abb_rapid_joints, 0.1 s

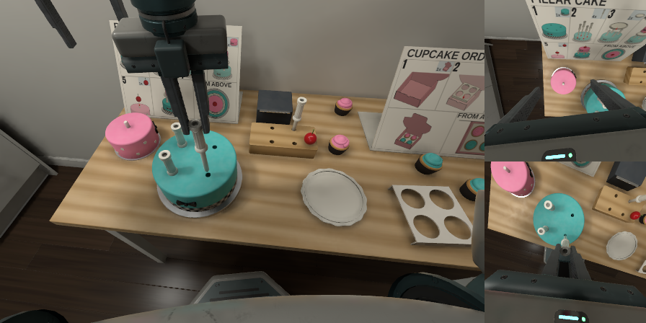R joints 127 9 -98 112 -56 76 -84, 411 56 270, 0 0 -100, 0 -100 0, 25. L joints 118 36 -105 75 -69 98 -143, 683 288 304, 0 0 -100, 0 -100 0, 128. Torso joints 586. Camera 128 -5 541, 58 -5 -81, -8 -100 0
T_ROB_R: MoveAbsJ [126.6,9.4,-97.8,112.4,-56.4,76.4,-83.7], vmax, fine, tool0;
T_ROB_R: g_MoveTo 24.6;
T_ROB_L: MoveAbsJ [118.5,35.7,-105.3,74.6,-68.5,97.9,-142.7], vmax, fine, tool0;
T_ROB_L: g_MoveTo 128.0;
Set_torso [585.6];

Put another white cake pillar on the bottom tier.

T_ROB_R: MoveAbsJ [125.3,9.1,-98.9,113.6,-58.2,74.9,-82.7], vmax, fine, tool0;
T_ROB_R: g_MoveTo 0.0;
T_ROB_L: MoveAbsJ [118.5,35.7,-105.3,74.5,-68.5,97.9,-142.7], vmax, fine, tool0;
